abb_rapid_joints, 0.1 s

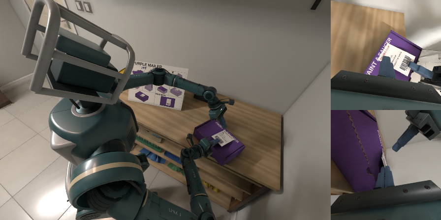R joints 58 35 -95 106 -31 -64 12, 560 -75 97, 97 20 -14, 14 3 99, 0. L joints 82 17 -87 64 93 -49 -16, 636 -18 133, 32 -54 -78, -85 -52 1, 0. Torso joints 321. Base. Camera 134 -394 776, 25 66 -71, 94 -34 3
T_ROB_R: MoveAbsJ [57.7,35.0,-95.3,105.6,-30.9,-63.7,12.3], vmax, fine, tool0;
T_ROB_R: g_MoveTo 0.0;
T_ROB_L: MoveAbsJ [81.9,16.8,-87.5,63.7,93.2,-48.7,-15.6], vmax, fine, tool0;
T_ROB_L: g_MoveTo 0.0;
Set_torso [320.8];
Set_base [0.0,0.0,0.0];

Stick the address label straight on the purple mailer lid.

T_ROB_R: MoveAbsJ [57.1,34.8,-95.4,105.0,-31.6,-63.5,12.8], vmax, fine, tool0;
T_ROB_L: MoveAbsJ [80.4,13.2,-87.7,59.8,92.0,-47.0,-16.3], vmax, fine, tool0;
T_ROB_L: g_MoveTo 0.5;
Set_base [-0.1,0.1,0.0];
